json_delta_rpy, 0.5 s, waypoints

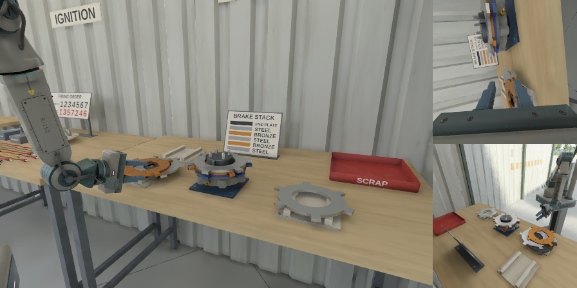R 477 393 92, 92 27 -28, -27 -6 -96, 35. Base. Camera 260 -327 370, 55 79 -27, 82 -57 -2

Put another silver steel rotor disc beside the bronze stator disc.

{"arm": {"position": {"x": 133.5, "y": -132.9, "z": 1.1}, "rotation": {"roll": -2.7, "pitch": 8.5, "yaw": 14.1}, "grip": 0.21}}
